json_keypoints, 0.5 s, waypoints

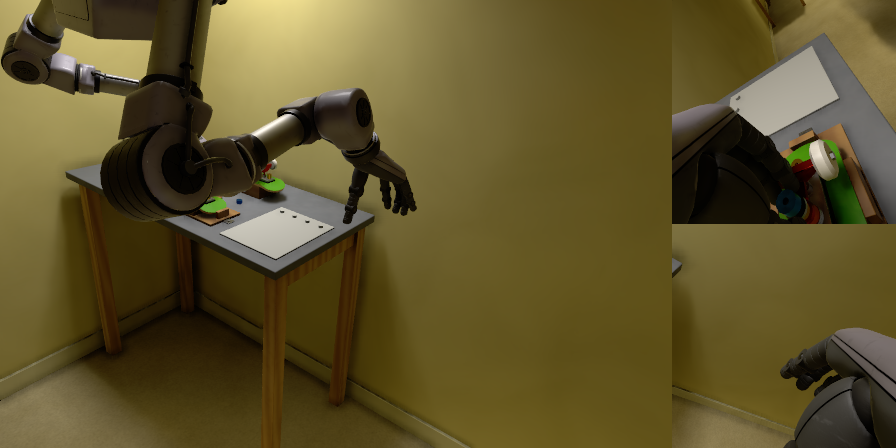R 306 -329 1006, 0 0 -100, 100 0 0, 96, tips 15 -12 123, 26 105 124, 5 106 125, -16 106 122, -40 102 103. L 241 309 876, -1 1 -100, -46 89 1, 19, tips 14 -30 124, 22 -64 126, 5 -62 126, -12 -42 56, -28 -40 52. Base. Camera -280 -875 1348, 61 67 -43, 76 -64 8
{"right": {"points": [306.5, -329.4, 1125.8, 248.5, -329.2, 1005.8, 364.5, -329.1, 1005.7], "thumb": [15.0, -12.1, 123.1], "index": [25.9, 105.4, 124.4], "middle": [5.0, 106.3, 125.3], "ring": [-16.1, 106.2, 121.7], "little": [-39.7, 102.0, 103.2]}, "left": {"points": [241.8, 308.4, 996.0, 231.8, 326.5, 876.2, 249.5, 292.2, 875.8], "thumb": [14.5, -29.6, 124.0], "index": [22.0, -63.9, 125.7], "middle": [5.0, -62.5, 125.7], "ring": [-11.6, -41.6, 56.3], "little": [-27.6, -39.7, 51.9]}, "base": [0.0, 0.0, 0.000]}

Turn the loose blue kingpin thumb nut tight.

{"right": {"points": [306.4, -329.3, 1125.9, 248.4, -329.3, 1005.9, 364.4, -329.3, 1005.9], "thumb": [15.0, -12.0, 123.1]}, "left": {"points": [242.1, 307.4, 997.5, 222.6, 305.5, 877.6, 261.3, 310.0, 877.5], "thumb": [14.6, -29.3, 124.0], "index": [21.7, -64.8, 125.7], "middle": [5.0, -60.5, 123.9], "ring": [-11.7, -41.7, 56.5], "little": [-27.3, -39.3, 51.8]}}
